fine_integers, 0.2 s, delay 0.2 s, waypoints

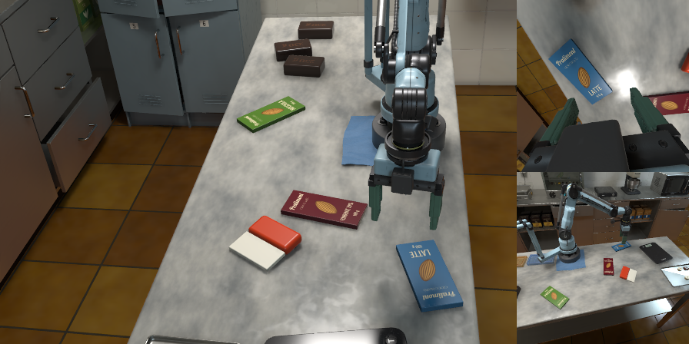R 227 329 1016, 0 -1 -100, 72 -69 0, 85. Camera 739 1073 1757, -27 -77 -58, -91 40 -9
22742,32890,101588,28832,12362,-46,8500

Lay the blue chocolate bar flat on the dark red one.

20790,35912,97588,26579,16735,-108,8500
